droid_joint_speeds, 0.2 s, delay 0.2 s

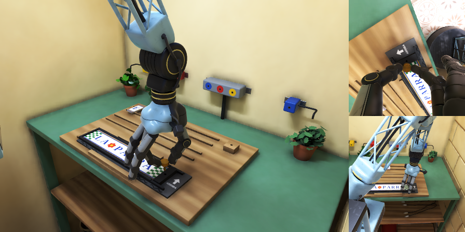R joints 52 34 33 126 -38 29 -156, 526 -211 911, 0 0 -100, -97 23 0, 19, tips 0 -23 175, 30 95 176, 0 20 177, -30 96 176. Torso joints 541. Camera 231 -704 1330, 49 75 -45, 84 -55 1

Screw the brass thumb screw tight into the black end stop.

[-0.03, 0.04, -0.04, -0.01, -0.04, -0.04, 0.03, 0.97, 0.000, 0.000, 0.000, 0.000, 0.000, 0.000, 0.000, 0.000, 0.000, 0.000, 0.000, 0.000, 0.000]
